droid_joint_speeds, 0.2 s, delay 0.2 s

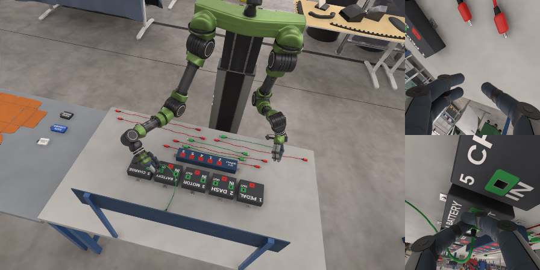R joints 25 29 73 57 -88 144, 627 -303 71, -10 55 -83, -89 -43 -18, 0, tips 0 -9 142, 12 -8 139, -12 16 147. L joints 13 -21 141 -27 -105 -44, 400 341 98, 68 15 -72, -66 56 -51, 25, tips 0 22 146, 12 -20 146, -12 -20 146. Torso joints 637. Base. Camera 1244 -17 1203, -63 -7 -78, -21 97 8

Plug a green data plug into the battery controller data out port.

[0.08, 0.15, 0.10, 0.04, -0.18, 0.14, 0.97, 0.000, -0.016, -0.002, 0.000, 0.015, 0.001, 0.000, 0.016, -0.003, 0.00, 0.00, 0.00, 0.00, 0.00, 0.00, 0.80, 0.000, 0.000, 0.000, 0.000, 0.000, 0.000, 0.000, 0.000, 0.000, 0.000, 0.000, 0.000, 0.00]
